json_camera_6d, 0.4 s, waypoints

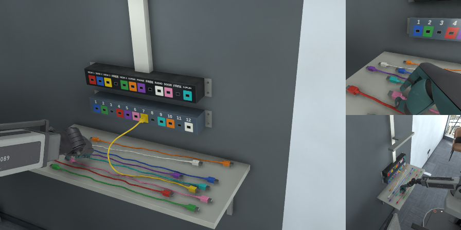R -370 149 1479, -48 62 62, 47 -42 78, 3, tips 15 32 121, 16 62 122, 6 36 86, -9 31 78, -18 32 70. Base. Camera 820, -5 -89 -46
{"arm": {"position": [-0.370, 0.149, 1.479], "rotation": [-0.742, -0.664, 0.092, 0.471, -0.418, 0.777], "gripper": 0.003, "thumb": [0.015, 0.032, 0.121], "index": [0.016, 0.062, 0.122], "middle": [0.006, 0.036, 0.086], "ring": [-0.009, 0.031, 0.078], "little": [-0.018, 0.032, 0.070]}, "base": [0.000, 0.000, 0.000]}

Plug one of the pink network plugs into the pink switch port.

{"arm": {"position": [-0.375, 0.162, 1.492], "rotation": [-0.743, -0.663, 0.089, 0.468, -0.420, 0.778], "gripper": 0.003, "thumb": [0.015, 0.030, 0.122], "index": [0.015, 0.065, 0.123], "middle": [0.006, 0.036, 0.087], "ring": [-0.009, 0.031, 0.079], "little": [-0.018, 0.032, 0.071]}, "base": [0.000, 0.000, 0.000]}
